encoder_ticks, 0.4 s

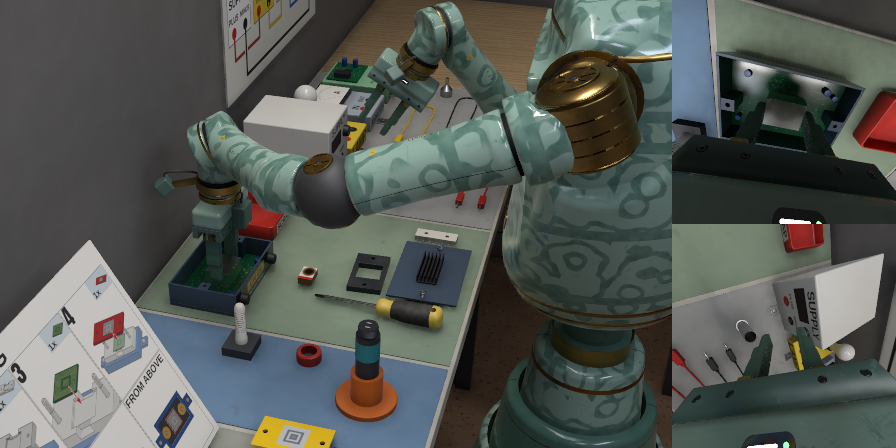R joints 13 15 -7 138 132 147 48, 416 -244 144, 50 0 -87, 87 -2 50, 35. L joints 73 12 -80 57 98 -98 72, 570 105 39, 1 0 -100, -2 -100 0, 50. Torso joints 359. Base. Camera 55 1294 900, 23 -82 -52, -96 -27 1
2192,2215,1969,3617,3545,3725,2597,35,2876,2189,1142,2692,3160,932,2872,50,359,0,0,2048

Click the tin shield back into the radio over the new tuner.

2192,2215,1969,3617,3545,3725,2597,35,2870,2186,1142,2684,3152,942,2863,40,359,0,0,2048
